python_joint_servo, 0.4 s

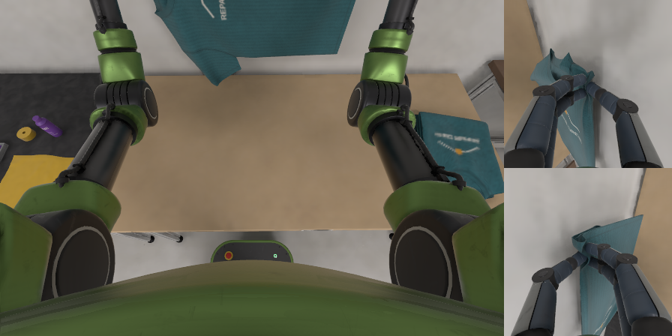R joints 9 59 78 16 -57 165, 881 -309 545, 67 0 -74, -74 -12 -66, 0, tips 0 -10 144, 12 4 146, -12 4 146. L joints 9 59 79 16 -57 164, 880 304 546, 67 0 -74, 74 -13 66, 0, tips 0 6 146, 12 -11 147, -12 -9 146. Torso joints 657. Base. Head 0 66. Camera 97 0 839, 40 0 -92, 0 -100 0
right.servo_j([0.162, 1.035, 1.367, 0.282, -0.993, 2.874])
right.gripper.move(0.000)
right.move_thumb(0.000, -0.010, 0.144)
right.move_index(0.012, 0.004, 0.146)
right.move_middle(-0.012, 0.004, 0.146)
left.servo_j([0.156, 1.034, 1.373, 0.284, -0.998, 2.868])
left.gripper.move(0.000)
left.move_thumb(0.000, 0.006, 0.146)
left.move_index(0.012, -0.011, 0.147)
left.move_middle(-0.012, -0.009, 0.146)
torso.move(0.657)
base.move(0.000, 0.000, 0.000)
head.move(0.001, 1.152)

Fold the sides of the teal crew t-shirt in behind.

right.servo_j([0.162, 1.034, 1.369, 0.282, -0.993, 2.874])
right.move_thumb(0.000, 0.012, 0.132)
right.move_index(0.012, -0.013, 0.137)
right.move_middle(-0.012, -0.014, 0.137)
left.servo_j([0.157, 1.033, 1.374, 0.284, -0.998, 2.868])
left.move_thumb(0.000, -0.019, 0.130)
left.move_index(0.012, 0.009, 0.137)
left.move_middle(-0.012, 0.006, 0.138)
